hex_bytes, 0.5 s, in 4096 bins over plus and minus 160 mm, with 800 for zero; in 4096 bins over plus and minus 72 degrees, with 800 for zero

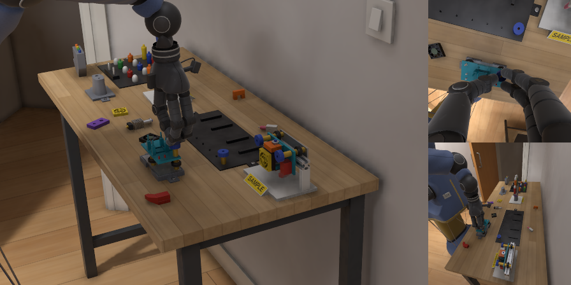R -126 660 1463, 0 100 0, 56 0 -83, 4, tips 0 -14 177, 15 12 178, -15 13 178. Base. Camera 759, -2 42 91, 100 5 0

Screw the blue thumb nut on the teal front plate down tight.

821814803808802D17F90800800800800800800800800800800800800
